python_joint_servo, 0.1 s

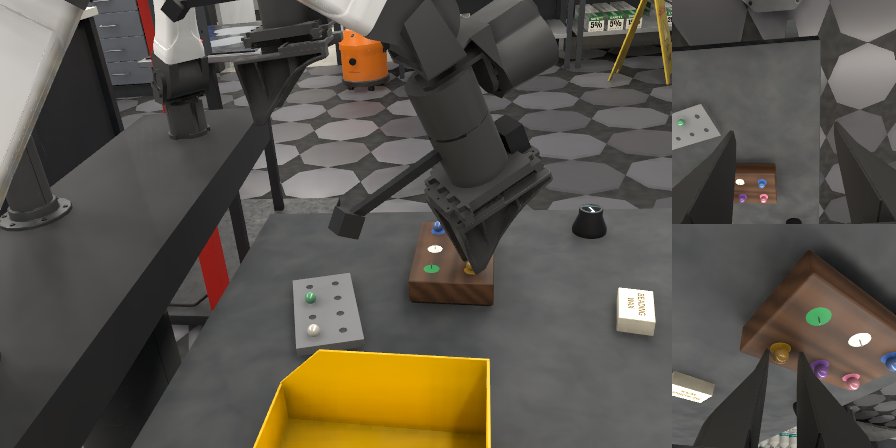R joints 22 37 88 32 85 -1, 495 -114 42, 35 23 -91, -41 91 7, 22. L joints 46 16 88 72 91 43, 269 44 167, 6 -4 -100, 5 100 -3, 75. Camera 453 -651 363, -15 88 -45, 99 11 -10
right.servo_j([0.376, 0.641, 1.529, 0.553, 1.488, -0.017])
right.gripper.move(0.022)
left.servo_j([0.806, 0.276, 1.537, 1.257, 1.592, 0.758])
left.gripper.move(0.075)

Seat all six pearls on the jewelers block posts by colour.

right.servo_j([0.376, 0.599, 1.563, 0.544, 1.490, -0.017])
